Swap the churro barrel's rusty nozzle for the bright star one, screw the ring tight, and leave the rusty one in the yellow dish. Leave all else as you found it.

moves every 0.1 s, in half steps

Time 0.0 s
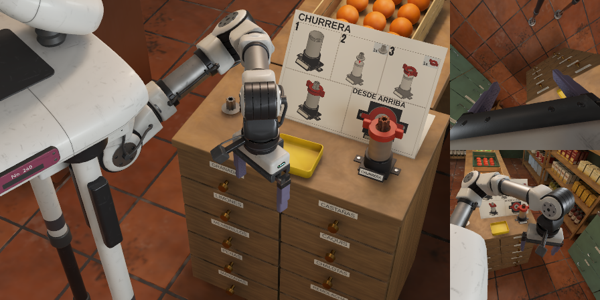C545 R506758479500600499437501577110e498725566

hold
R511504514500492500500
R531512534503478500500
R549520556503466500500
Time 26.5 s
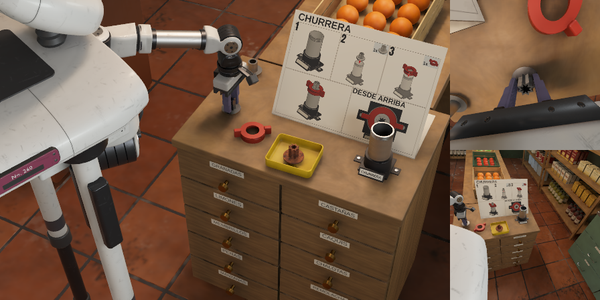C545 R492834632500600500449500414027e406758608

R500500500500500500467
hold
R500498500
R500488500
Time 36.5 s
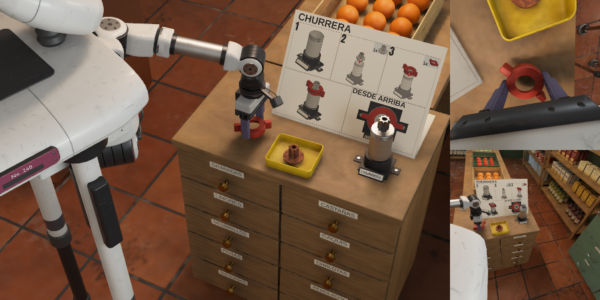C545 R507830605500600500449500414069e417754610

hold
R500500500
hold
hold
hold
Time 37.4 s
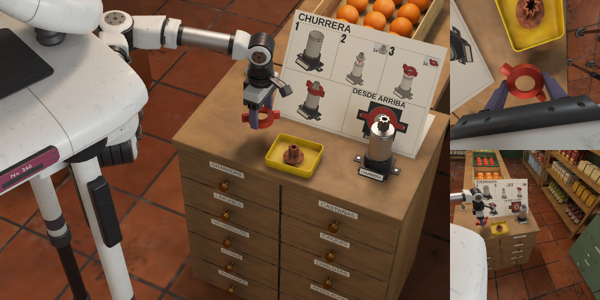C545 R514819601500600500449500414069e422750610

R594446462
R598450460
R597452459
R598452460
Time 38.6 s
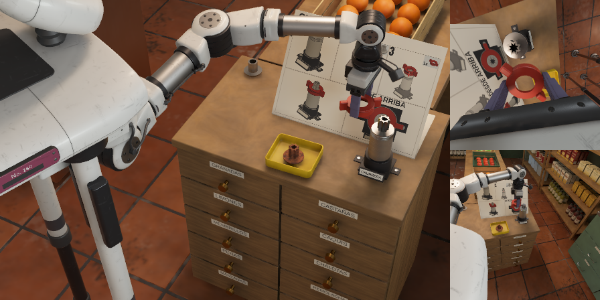C545 R573791577499600499449499414069e483739589

R587498460
R568518467
R540540484
R516552496
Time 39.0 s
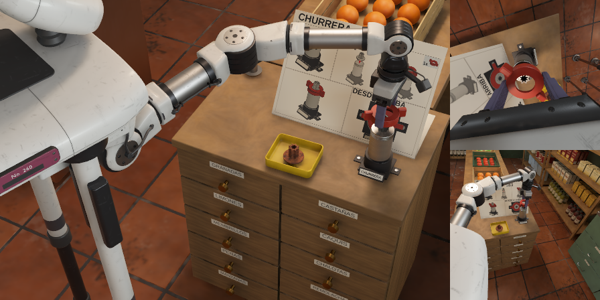C545 R587796570499600500449500414069e497742576

R501546501
R499532501
R499518501
hold
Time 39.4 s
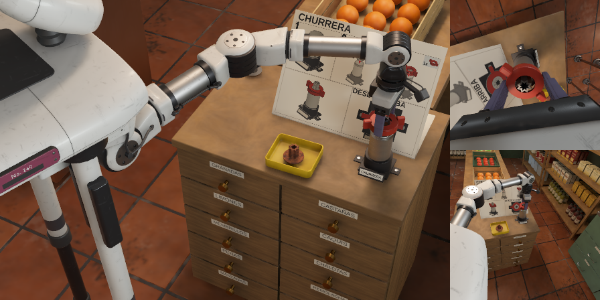C545 R587802570500600500449500414069e497745577

hold
hold
R500506500
R500512500
R500516500
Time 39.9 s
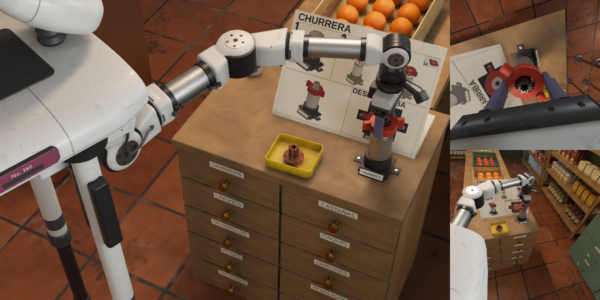C545 R587803570500600500449500414069e497746578

R500514500
R500512500
R500512500
hold
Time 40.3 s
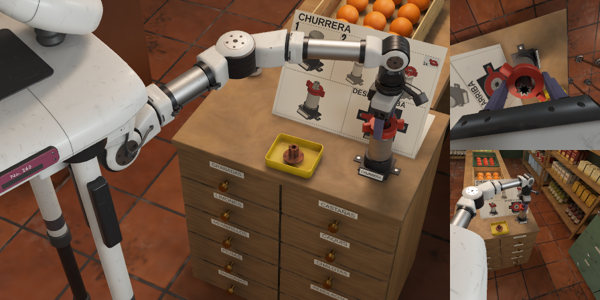C545 R587805570500600501449501414069e496747578

hold
R500502500
R501496499
R503498500
R501502499
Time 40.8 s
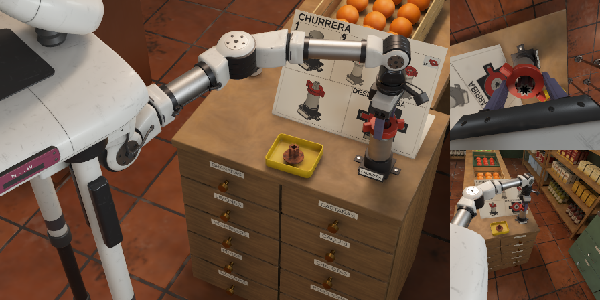C545 R587804570500600500449500414069e497747578

R500508500
R500510500
R500512500
hold
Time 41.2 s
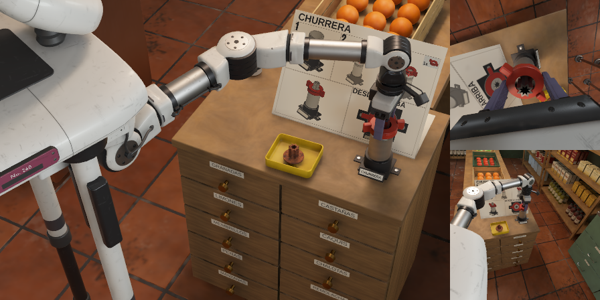C545 R587805570500600501449500414069e497747577

hold
R500512500499544499500
R500510500497588500500
R501508499497610500500
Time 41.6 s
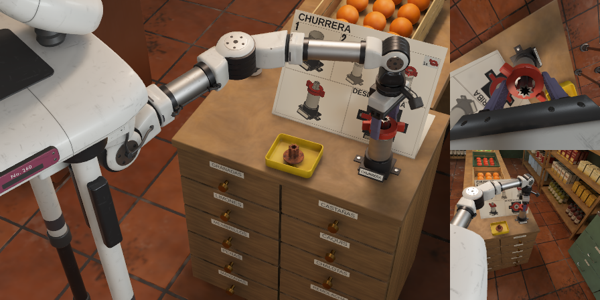C545 R587805570500600500433500426069e496747578

R500504500500604500500
R500496500499566501500
R501490499500526500500
R501488499
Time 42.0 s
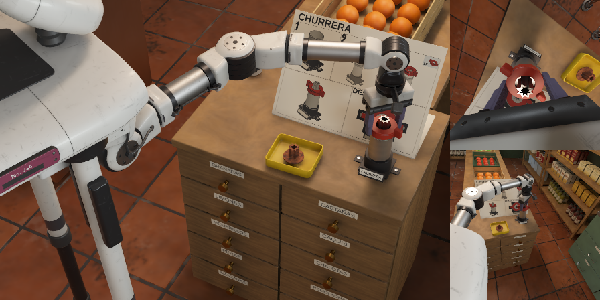C545 R587805570500600500403500475069e496748578

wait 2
R500494500500500500510
R500498500500500500540
R500500500500500500540
R500500500500500500537
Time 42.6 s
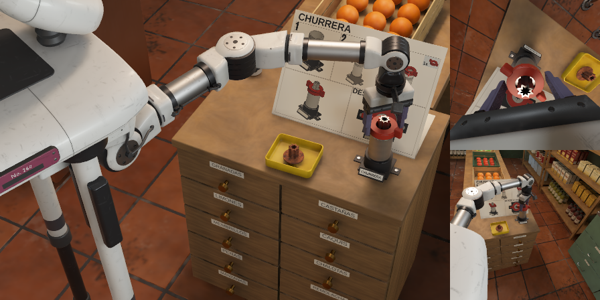C545 R587805570501600500403501475080e496748578

hold
hold
hold
R497502497
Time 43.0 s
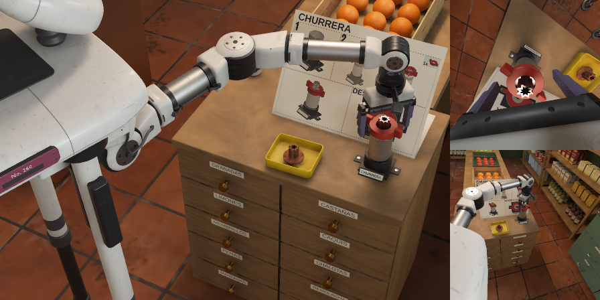C545 R587805570500600500403501475110e496748578

R492502483
R484502466
R482502450
R483502442
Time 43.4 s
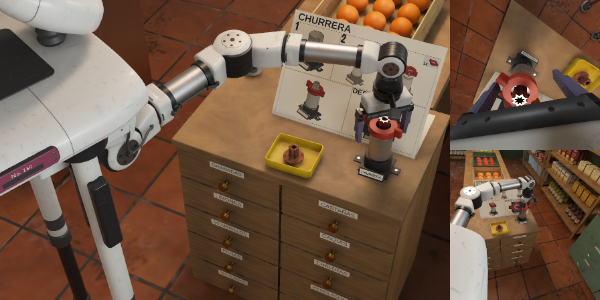C545 R585806566501600500403501475110e495747580

R463502441
R439500448
R418502473
R415502499
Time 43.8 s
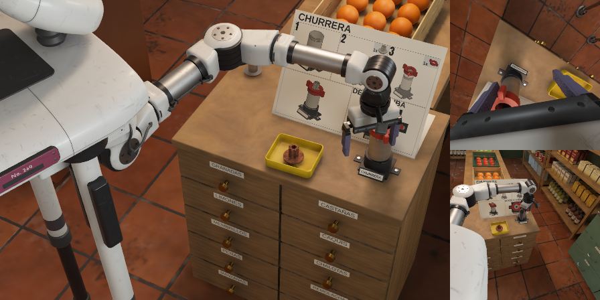C545 R573806554501600500403501475110e488746587

R426502533500500503500
R443500559
R463500577
R485500585499500501500
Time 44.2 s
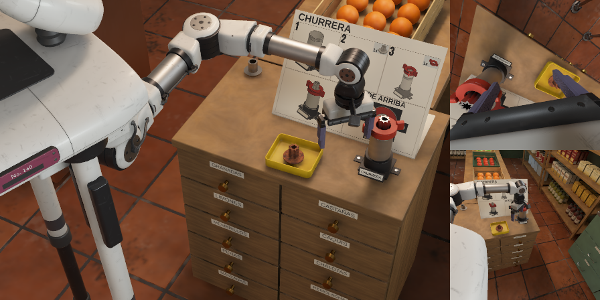C545 R561806564501600500403501475110e476745596

R516502582
R544502571
R570500546
R583500520
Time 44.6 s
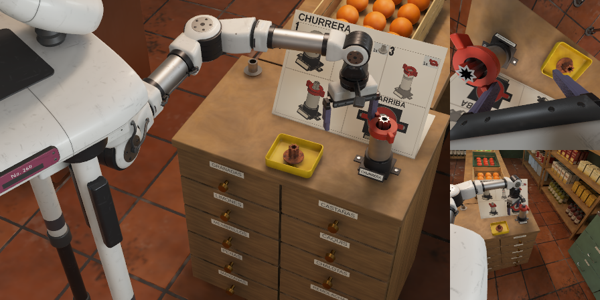C545 R569806579500600499403500475110e479746594

R582500484
R573500454
R552500430
R530500421
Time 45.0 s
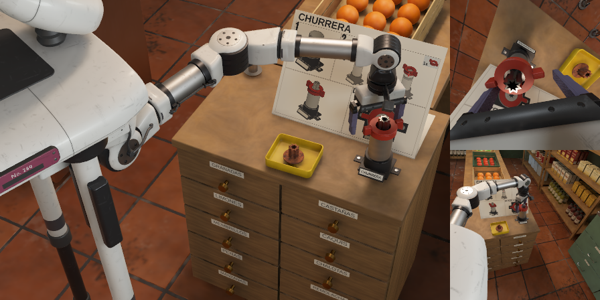C545 R582806573499600500403499475110e493748582

R500500417
R474500422
R444502437
R424502462
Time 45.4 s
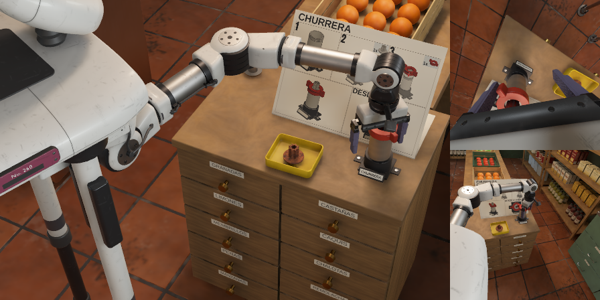C545 R579806556500600501403500475110e492746583

R415502496e440498556
R419500526e434502556
R436500554
R458500571
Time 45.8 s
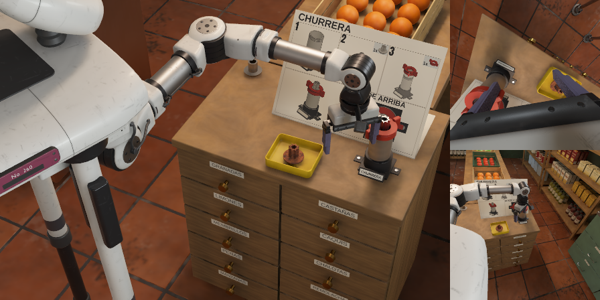C545 R563806559501600500403501475110e479746594

R485502582
R507502585
R537500573
R563500553
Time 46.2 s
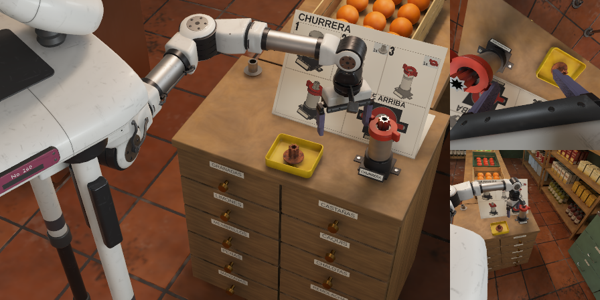C545 R564807576500600500403500475110e475747596

R582500524
R586500497
R573500463
R553500437
